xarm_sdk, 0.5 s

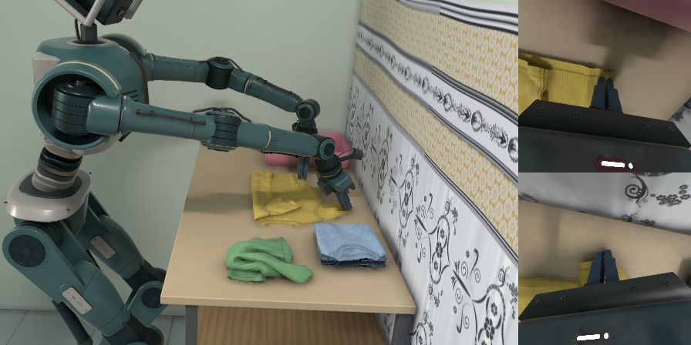R 697 30 17, 47 20 -86, 40 -92 0, 4. L 603 251 14, 0 -1 -100, 100 -1 0, 4. Base. Camera 338 -1340 646, 8 93 -37, 100 -6 6
right.set_servo_cartesian([696.5, 30.1, 17.5, 179.8, -30.5, 23.5])
right.set_gripper_position(33)
left.set_servo_cartesian([603.3, 250.5, 14.5, 179.9, 0.3, 89.2])
left.set_gripper_position(27)
base.move(0.0, 0.0, 0.0)

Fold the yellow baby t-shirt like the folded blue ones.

right.set_servo_cartesian([685.7, 29.6, 37.1, 177.8, -33.6, 24.5])
right.set_gripper_position(50)
left.set_servo_cartesian([601.5, 251.1, 20.9, 177.1, 0.1, 89.2])
left.set_gripper_position(0)
base.move(0.0, 0.1, 0.0)
